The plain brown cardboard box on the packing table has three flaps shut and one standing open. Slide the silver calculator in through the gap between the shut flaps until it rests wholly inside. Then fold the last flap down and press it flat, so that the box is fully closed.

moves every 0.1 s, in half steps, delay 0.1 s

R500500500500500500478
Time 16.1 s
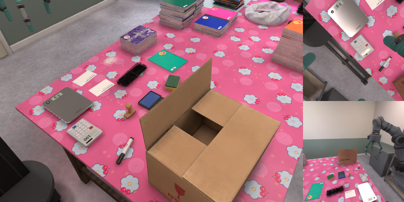C546 R399590431500600500560500580128e354547411

R503510499
R507524499501500498500
R515548497504500498500
R524572498507500495500
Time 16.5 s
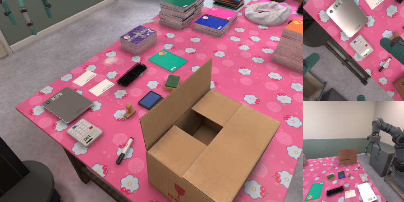C546 R401596431501600501560499580109e352546410

R531590499508500493500
R532598500509500492500
R532600500509500492500
R533600498509500492500
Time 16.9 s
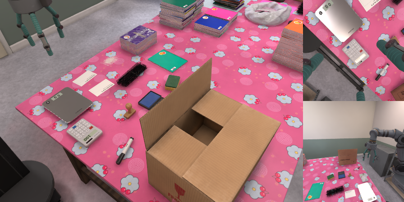C546 R408617431505600508560491580106e349545407

R534602496509500492500
R534602496509502492500
R533602498508502491500
R533600498508500491500
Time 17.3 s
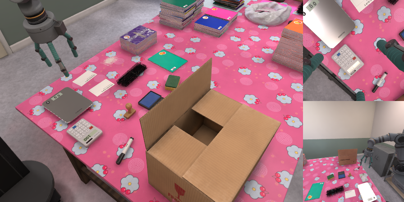C546 R414637431509599513560484578106e353546406

R533602498509500492500
R534602496509500492500
R533602498509498492500
R532602500509498492500
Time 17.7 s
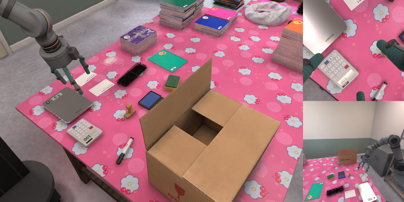C546 R422659430514597520559476577106e364551406

R533602498509500492500
R535600499509500492500
R533596498509500492500
R531590499507500492500e562564492
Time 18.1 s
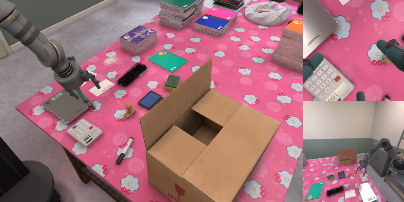C546 R429682430519595526558468575106e380562404

R526574499507500492500e550558494
R521552500
R514530499503500495500
R507512499
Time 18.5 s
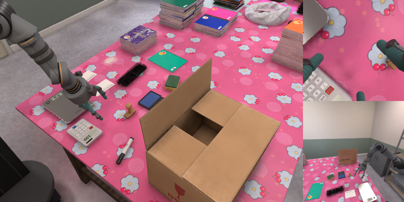C546 R434697430523593529558463573106e392576403

hold
hold
hold
hold
R500510500
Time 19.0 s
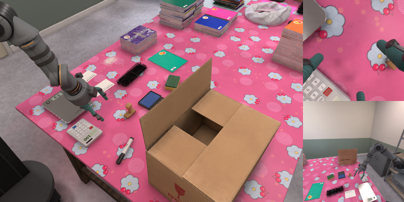C546 R434697430523593529557463573106e392576402

R498526499
R498542495
R498550492
R494544490
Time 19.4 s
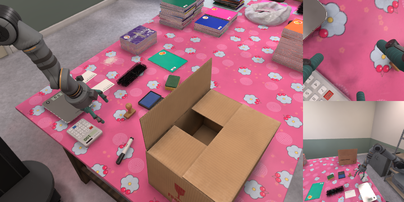C546 R434703429523593529557463573106e395580402

R491528488501498498500
R483512486501492498500
R472504484500482500500
R466500483500472500500
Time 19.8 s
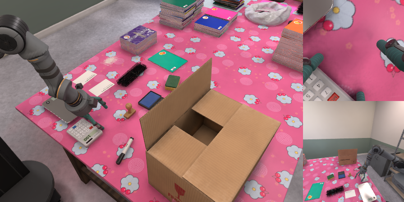C546 R430710426522593531554462575106e397585399

R461502483500466500500
R460502482499464502500
R459500479499464502500
R461500476500464500500
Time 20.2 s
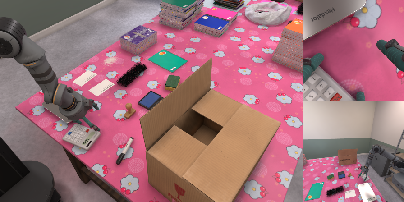C546 R423710423515593534536463586106e397585395

R464502475502462501500
R467502472500462500500
R469502469500464500500
R469502469499466502500
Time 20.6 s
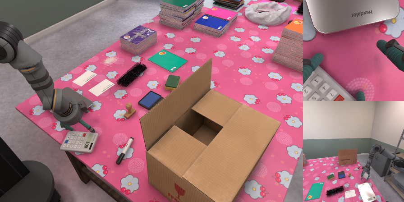C546 R415709417504593537507462592106e397584386

R473500466499468502500
R483498474500476500500
R491492483502486501500
R496482495506498501500
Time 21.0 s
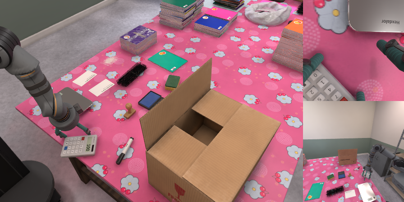C546 R410709411496593537489462592106e397585382

R498472503511510501500
R495468504518518501500
R493472501522524501460
R489476491525528500460
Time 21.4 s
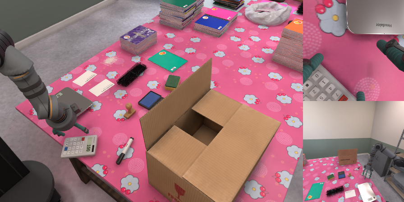C546 R409704411497589545494455589106e395582377

R485482482527528501460
R481486478526528503460
R478488474526528503467
R477492476525526500500
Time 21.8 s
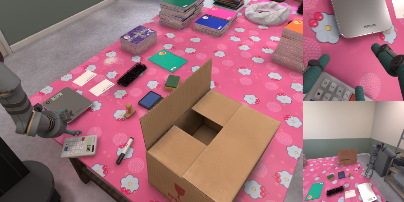C546 R406700407508579560512439578081e393583363

R480494475525526500500
R480494475526528503500
R477494476526528503500
R479494477525526500500
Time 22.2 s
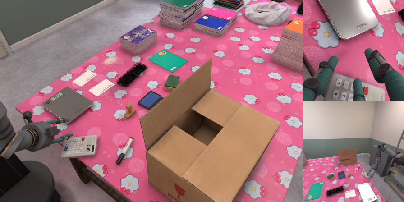C546 R401698401523565572530424558057e390593342

R481494478525526500500
R481496478524526502500
R481496478524526502500
R482496479524528502500
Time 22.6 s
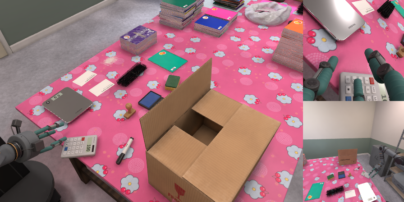C546 R396697396538551577540416536057e384605326

R482496479527528501500
R484498479527526501500
R486498480524526502500
R487500483524526502500
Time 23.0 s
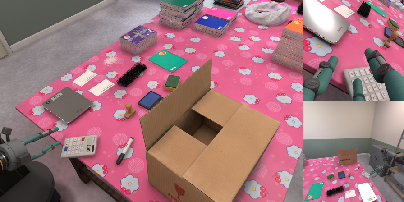C546 R393696391554537576546412510057e373621313

R487502483524526502500
R488506484524526502500
R490508485524528502500
R492512486524528502500
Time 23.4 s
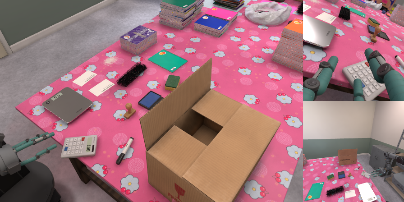C546 R390696388567526570547413487057e364632307

R491516488524526502500
R493518489524526502500
R494520490524528502500
R496520491524528502500
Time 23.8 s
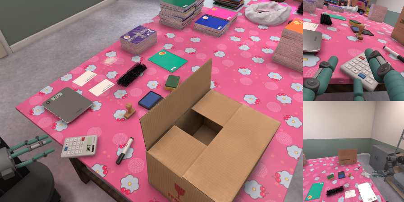C546 R389700385580514558543418461057e350649305

R496520491524526502500
R498520492524526502500
R498520495524526502500
R500518496524526502500e460552539
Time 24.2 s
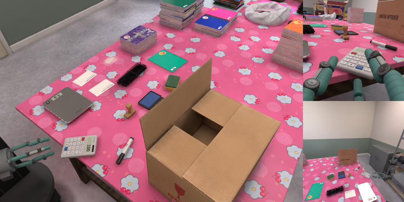C546 R388705383592504540531430436057e334667311

R500520496523528504500e464548544
R501520498521528503500
R501518498521524503500
R501514498517518503500
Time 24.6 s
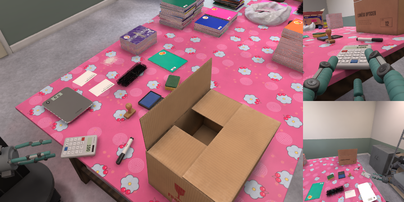C546 R388708382598501522518442421057e327675319

R499510497511512501500
R499506497506506501500
R500502500502502501500
hold
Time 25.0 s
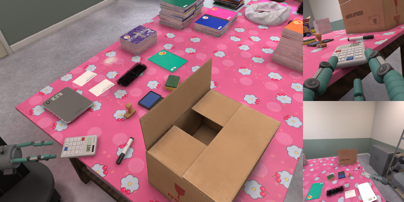C546 R388711382599500512510450414057e323679325

hold
R512500502500502500500
R525502505500506500500
R536504509500508500500
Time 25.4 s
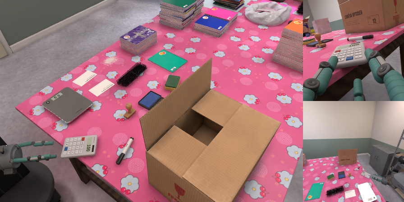C546 R389711382599500511509450414057e324679326

R541504509500508500500
R540504506
R537502503
R530500501
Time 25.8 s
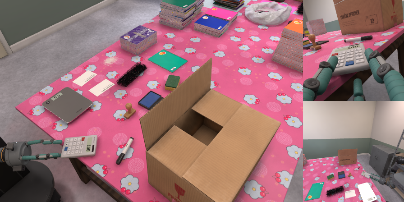C546 R399712384600500506506450413057e333677333

R520500502500502500460
R509502500500502500460
R503504499500500500460
R499504497500500500460
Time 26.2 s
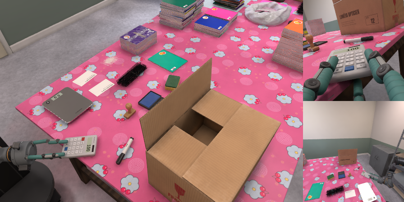C546 R403712384600500506505450413050e336675335

R500502500500500500460
R500502500500500500462
R500502500
hold
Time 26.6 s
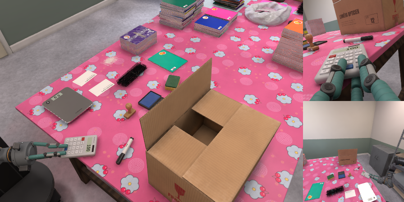C546 R403713384600500506505450413023e336675335

hold
R500492500
R500484500
R501470498
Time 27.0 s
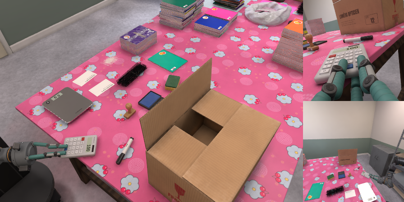C546 R403712384600500506505450413021e336675334

R503458495500498500500
R511448488500490504500
R521442480501482507500
R532436472501476510500
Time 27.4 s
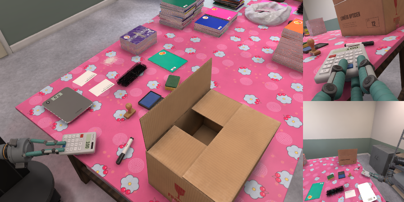C546 R404702382599505511512450414021e343663324

R538432466502472513500
R540432463501470514500
R539430460501472514500
R539430460501472514500
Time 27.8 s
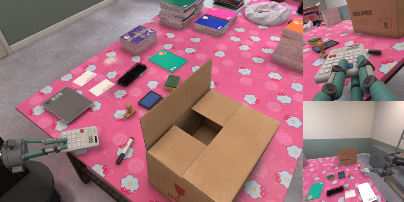C546 R411689376594516531535454418021e360637315

R540428463500472516500
R540422463500476521500
R539416464499482522500
R538410466499486522500
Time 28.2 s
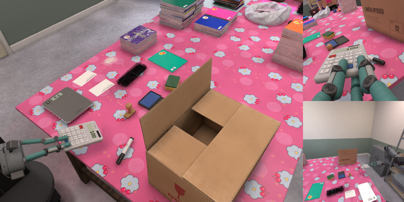C546 R420673368581530550558461429021e370596316

R537406468500488525500
R535406467499490527500
R534406469497494526500
R527402476493500524500
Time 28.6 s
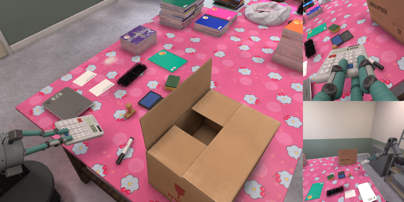C546 R428651360566548558574474438021e360561336

R522400485490506522500
R518398489486512520500
R516398493486514520500
R513398498485514519500
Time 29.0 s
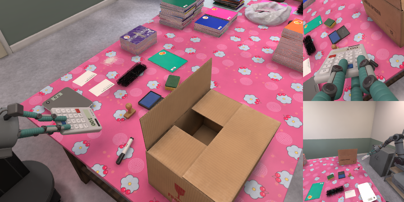C546 R433629356559565549575480437021e349549352

R509400500481512517500
R505400507479512516500
R499400513479512516500
R497404514478514515500
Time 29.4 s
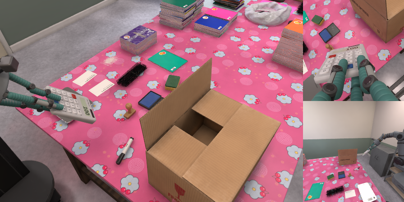C546 R434609356554577534572479434021e345546361

R498412512479512513500
R499436511485508510500
R501462507492506507500
R501486503
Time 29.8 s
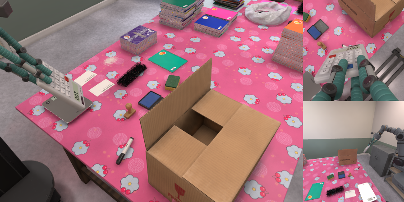C546 R433590359548586516568475431021e347545368

R501498503
hold
hold
hold
hold
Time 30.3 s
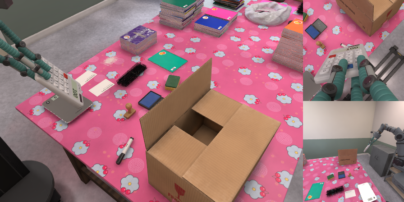C546 R434588360547587515568475431021e349546369

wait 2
B502500501
B507500504
B515500509
B524500514
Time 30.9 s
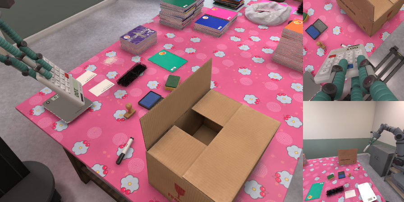C546 R436588360547587515569475432021e351546368

R505504498501498503500 B531499519
B538499523
B545499527
B551497531
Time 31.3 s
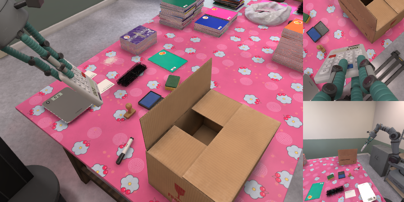C546 R452588361545587519574476437021e368546362

R501500498 B556495534
B560493536
B563491538
B566489539
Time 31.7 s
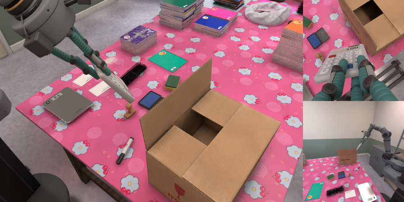C546 R472588361543587523580476445021e384546356

B567487540
B567485541
B566483540
B564481539
